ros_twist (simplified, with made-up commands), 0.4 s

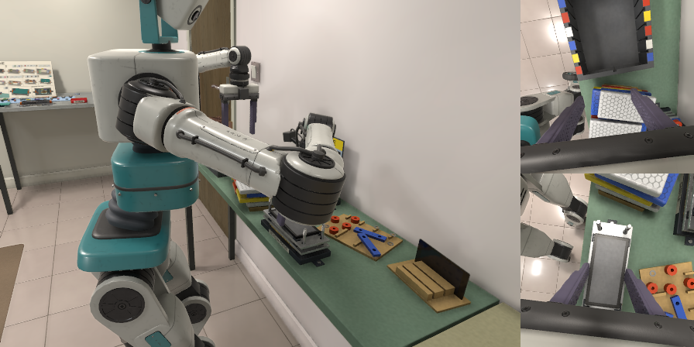R 374 -109 67, -6 26 -96, 97 23 0, 69. L 300 335 177, 0 0 -100, 97 24 0, 91. Base. Camera 110 -856 500, 21 91 -37, 98 -21 2

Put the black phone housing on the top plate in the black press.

right_twist: {linear: {x: -0.003, y: 0.001, z: 0.012}, angular: {x: 0.18, y: 0.05, z: 0.00}}
right_gripper: {position: 0.065}
left_twist: {linear: {x: 0.000, y: 0.000, z: 0.000}, angular: {x: 0.00, y: 0.00, z: 0.00}}
left_gripper: {position: 0.091}
cmd_vel: {linear: {x: 0.000, y: 0.000}, angular: {z: 0.000}}
